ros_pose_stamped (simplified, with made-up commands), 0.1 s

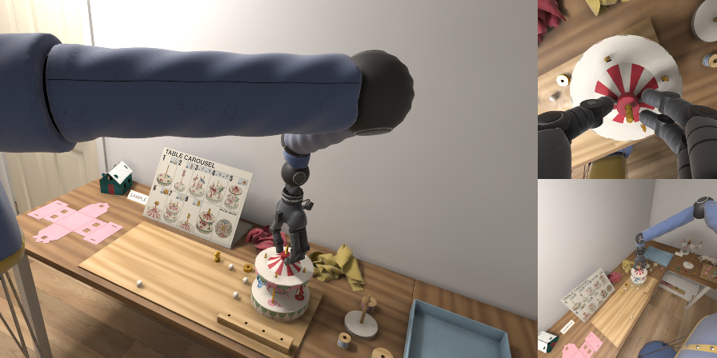R 768 -321 957, -1 -4 -100, -24 -97 4, 34, tips 0 -29 177, 15 28 178, -15 27 178. Base. Camera 16 -803 1645, 71 54 -45, 65 -76 10
pose: {position: {x: 0.7679, y: -0.3208, z: 0.9566}, orientation: {x: 0.992, y: -0.123, z: -0.004, w: 0.020}}
gripper: {position: 0.0340}
thumb: {thumb_x: 0.0000, thumb_y: -0.0291, thumb_z: 0.1768}
index: {index_x: 0.0152, index_y: 0.0276, index_z: 0.1779}
middle: {middle_x: -0.0152, middle_y: 0.0270, middle_z: 0.1777}
base: {forward: 0.0000, left: 0.0000, turn_left: 0.000}

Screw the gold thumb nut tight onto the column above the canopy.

pose: {position: {x: 0.7682, y: -0.3201, z: 0.9900}, orientation: {x: 0.992, y: -0.123, z: -0.004, w: 0.020}}
gripper: {position: 0.0343}
thumb: {thumb_x: 0.0000, thumb_y: -0.0292, thumb_z: 0.1767}
index: {index_x: 0.0152, index_y: 0.0285, index_z: 0.1779}
middle: {middle_x: -0.0152, middle_y: 0.0280, middle_z: 0.1777}
